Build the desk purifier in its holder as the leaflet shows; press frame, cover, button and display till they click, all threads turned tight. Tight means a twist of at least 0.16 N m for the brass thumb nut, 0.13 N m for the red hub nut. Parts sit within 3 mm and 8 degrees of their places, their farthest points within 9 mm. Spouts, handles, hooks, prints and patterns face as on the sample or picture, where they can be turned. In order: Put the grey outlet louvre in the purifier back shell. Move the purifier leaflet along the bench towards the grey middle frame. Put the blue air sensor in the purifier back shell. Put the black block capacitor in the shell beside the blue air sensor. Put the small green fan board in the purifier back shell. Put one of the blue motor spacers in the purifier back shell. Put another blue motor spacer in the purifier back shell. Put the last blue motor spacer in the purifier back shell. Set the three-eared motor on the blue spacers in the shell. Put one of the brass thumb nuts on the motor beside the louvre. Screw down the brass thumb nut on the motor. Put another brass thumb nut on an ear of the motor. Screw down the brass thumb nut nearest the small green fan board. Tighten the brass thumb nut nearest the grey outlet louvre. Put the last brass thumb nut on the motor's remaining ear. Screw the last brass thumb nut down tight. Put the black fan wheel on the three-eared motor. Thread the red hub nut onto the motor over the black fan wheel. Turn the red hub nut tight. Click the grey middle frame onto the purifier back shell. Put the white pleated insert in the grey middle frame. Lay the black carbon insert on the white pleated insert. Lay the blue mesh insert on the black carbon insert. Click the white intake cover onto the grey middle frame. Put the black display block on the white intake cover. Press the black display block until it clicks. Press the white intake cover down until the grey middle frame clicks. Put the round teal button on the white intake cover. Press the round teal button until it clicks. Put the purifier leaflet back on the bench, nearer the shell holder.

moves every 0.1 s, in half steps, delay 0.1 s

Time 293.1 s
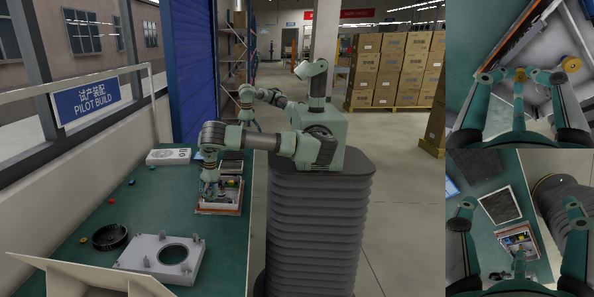C521 R529625623499600500553500415142t500418647i571541646m429541646e577583672 L480670536498600500538501593020t500519647i514491647m485488646e492575476

Lm500500499
L502500498502492498500t500503499i505498499m497499499
L502500498502464498500t500505500i509496500m494498500
L502500498502438498500t500504500i511496500m494499501
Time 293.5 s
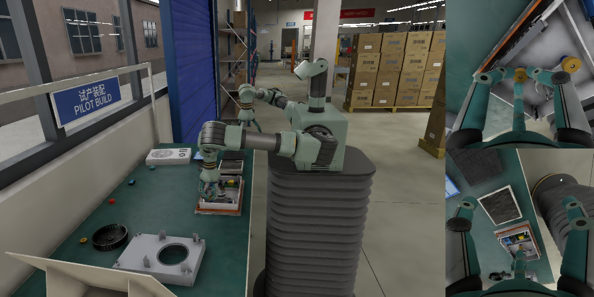C521 R529625623499600500553500415142t500418647i571541646m429541646e577583672 L481670536499600500536500593025t500522646i515490646m483487646e492575476

L500500496500442498500i511495501m496500501
Li510495501
Li510494502
L500500496
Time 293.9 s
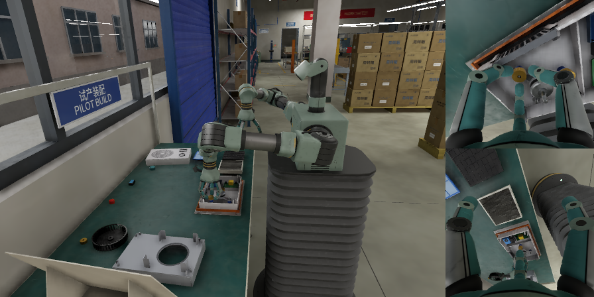C521 R529625623499600500553500415142t500418647i571541646m429541646e577583671 L481670537499600500509500600033t500525647i520490644m478487647e492576476

Li509493503
Li508493503
Li508492504
hold
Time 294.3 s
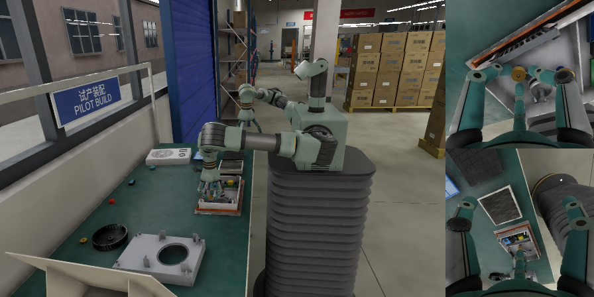C521 R529625623499600500553500415142t500418647i571541646m429541646e577583671 L481670537499600500509500600034t500525647i522489645m478487647e492576476

L499496494i507492503
L500482496501500496500i506492503
L500474496501488496500t500493500i497500501m506504500
L502474498501462496500t500488500i490508500m510506500
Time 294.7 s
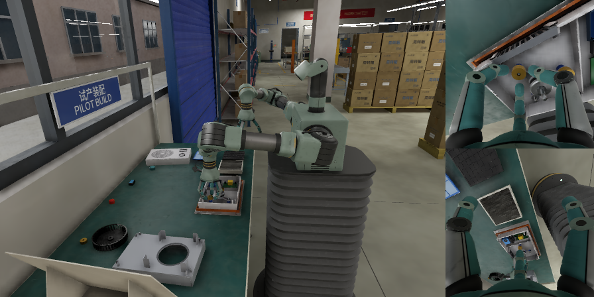C521 R529625622499600500553500415142t500418647i571541646m429541646e577583671 L481669536500600500509500600037t500525647i525483648m478487647e492576475

L504484498500446498500i488510499
L504492500500456498500t500495500i494505499m505503500
L504500500i497502498m502501499
L502512498500492500500t500493497i491505495m508505495
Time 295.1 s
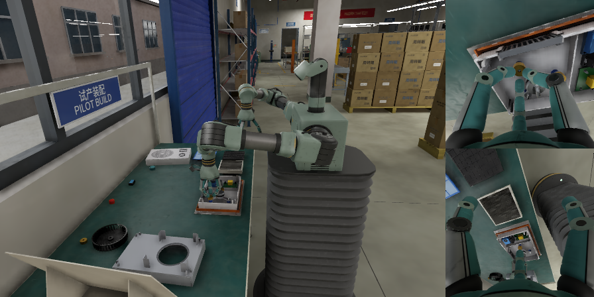C521 R529625623499600500553500415142t500418647i571541646m429541646e577583671 L481666536502600501485500599015t500514647i515491647m487492647e492575474

L504518498t500499499i497501499m502502499
L502516498t500495498i493504497m507504497
Lt500493496i490506494m510506494
Lt500492496i488507493m512507493
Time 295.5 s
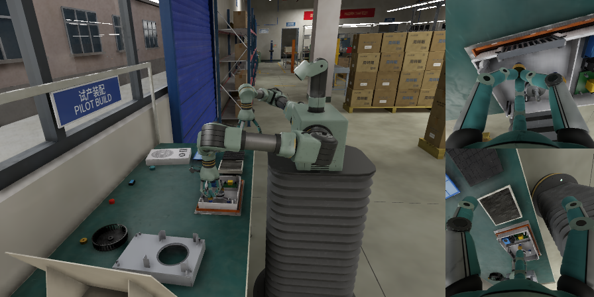C521 R529625623499600500553500415142t500418647i571541646m429541646e577583671 L481668537501600501483499598002t500509644i509495644m493496644e492576474

Lt500506503i504497503m494497503
Lt500507504i505497504
L503506494500502498500t500509505
L503506496500538500500t500509505i504497503m495497503
